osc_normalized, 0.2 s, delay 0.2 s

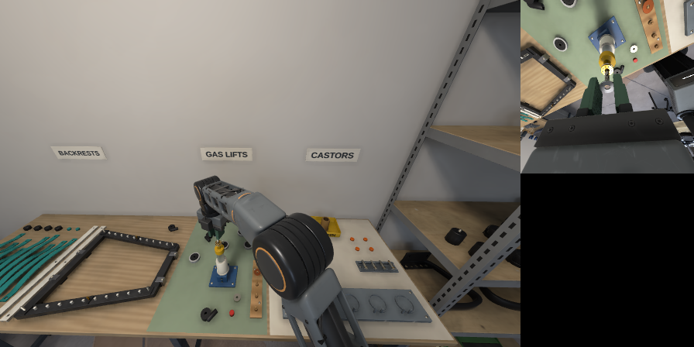R 467 335 275, 0 0 -100, -39 -92 0, 21. Base. Camera 31 169 766, 87 2 -49, 2 -100 0

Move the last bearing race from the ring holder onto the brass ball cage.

[0.000, -0.002, -0.004, 0.000, 0.000, 0.000, 0.99, 0.000, 0.000, 0.000]
